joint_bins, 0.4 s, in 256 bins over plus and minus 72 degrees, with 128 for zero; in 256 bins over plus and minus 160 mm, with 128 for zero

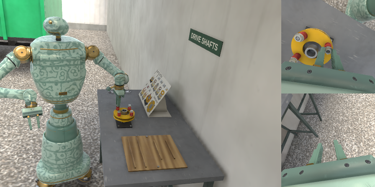R joints 36 54 -65 127 31 -82 -86, 456 -219 76, 71 4 -70, 5 -100 0, 33. L joints 32 48 -20 114 125 -155 -173, 409 337 136, 0 0 -100, -100 5 0, 19. Torso joints 378. Base. Camera 1786 -248 890, -80 44 -40, 44 89 10

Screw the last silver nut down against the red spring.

128 128 128 128 128 128 128 76 129 129 127 128 128 129 131 61 128 128 128 128
